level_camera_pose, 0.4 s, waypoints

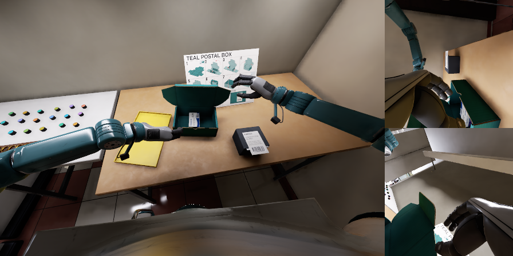R 191 345 452, -60 58 55, -58 -79 21, 35, tips 15 22 125, 21 72 126, 4 71 125. L -90 439 303, 20 71 68, -98 12 16, 52, tips 15 -13 124, 21 -80 125, 4 -80 125. Base. Head -6 54. Camera 1417, 0 81 59, 100 0 0
R548586363440558555442421521035t500500500i500500500m500500500 L477610326520571568402512516052t500500500i500500500m500500500 B500500500 E500500

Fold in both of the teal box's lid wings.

R551595363449547572415457469034t500501500i500501500 L477610326520571568402512516053i500499500
